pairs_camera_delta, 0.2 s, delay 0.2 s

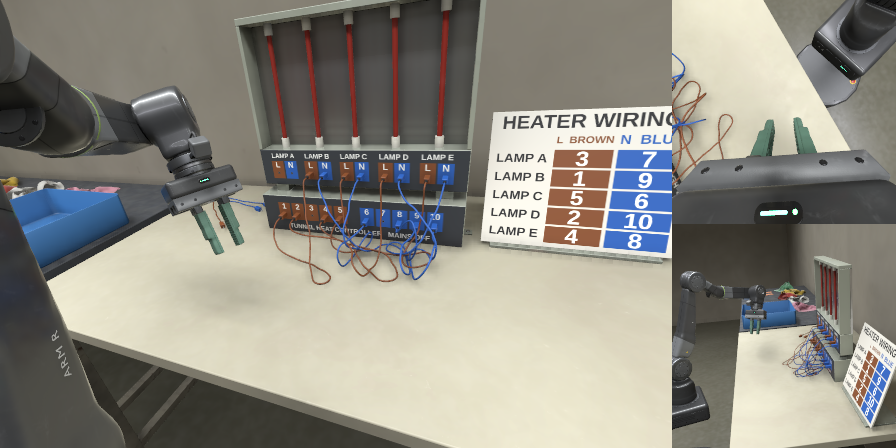R -183 31 546, 38 92 13, -70 38 -60, 27. Base. Camera 430, -9 -89 -45

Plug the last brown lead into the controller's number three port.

position x=-1 y=+0 z=+1 rotation rx=+0.0 ry=+0.1 rz=-0.1 | base forward=+33 left=+73 turn_left=-2.8
